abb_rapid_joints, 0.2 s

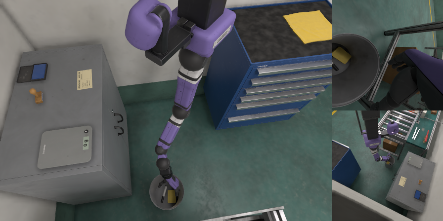R joints -6 1 61 -38 -37 -94, 361 171 406, 59 0 -81, -40 87 -30, 93, tips 15 -9 122, 21 103 119, 4 104 123, -13 103 120, -28 101 99. Torso joints 119. Camera 519 278 1762, -38 -30 -87, -63 78 0
MoveAbsJ [-6.2,1.4,60.9,-37.8,-36.8,-93.9], vmax, fine, tool0;
g_MoveTo 93.1;
Set_thumb [14.7,-9.2,121.9];
Set_index [21.3,102.7,119.3];
Set_middle [4.1,104.0,122.8];
Set_ring [-12.7,103.4,120.0];
Set_little [-28.2,100.5,99.0];
Set_torso [118.7];

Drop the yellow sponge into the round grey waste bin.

MoveAbsJ [-6.2,-3.3,74.9,-41.5,-44.3,-86.8], vmax, fine, tool0;
Set_thumb [14.8,-10.2,121.8];
Set_index [21.3,103.3,118.8];
Set_middle [4.2,104.7,122.7];
Set_ring [-12.7,104.3,119.5];
Set_little [-28.8,101.6,98.0];
